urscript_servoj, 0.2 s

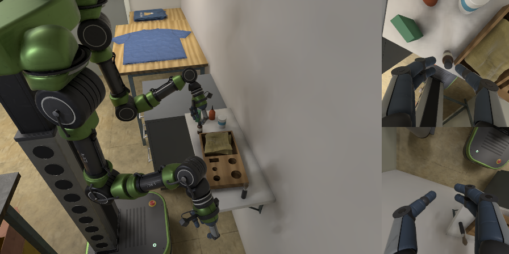R joints 21 -9 132 -26 -91 -145, 379 -389 122, 0 0 -100, -43 90 0, 35, tips 0 -27 145, 12 25 147, -12 25 147. L joints 6 0 116 37 -98 123, 475 196 91, 0 0 -100, 46 -89 0, 37, tips 0 28 145, 12 -26 146, -12 -26 146. Torso joints 608. Base. Camera 290 -752 904, 11 74 -67, 99 -17 -2
servoj([0.3684, -0.1582, 2.2967, -0.4588, -1.5893, -2.5280]) # right
rq_move(185) # right
set_thumb([0.000, -0.027, 0.145]) # right
set_index([0.012, 0.025, 0.147]) # right
set_middle([-0.012, 0.025, 0.147]) # right
servoj([0.1047, 0.0042, 2.0307, 0.6498, -1.7019, 2.1420]) # left
rq_move(180) # left
set_thumb([0.000, 0.028, 0.145]) # left
set_index([0.012, -0.026, 0.146]) # left
set_middle([-0.012, -0.026, 0.146]) # left
set_torso([0.608])
set_base([0.000, 0.000, 0.0000])

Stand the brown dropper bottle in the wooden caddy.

rq_move(184) # right
set_index([0.012, 0.025, 0.146]) # right
set_middle([-0.012, 0.026, 0.147]) # right
servoj([0.0961, -0.0058, 2.0064, 0.6443, -1.6699, 2.1270]) # left
rq_move(181) # left
set_thumb([0.000, 0.027, 0.145]) # left
set_base([0.000, 0.000, -0.0002])
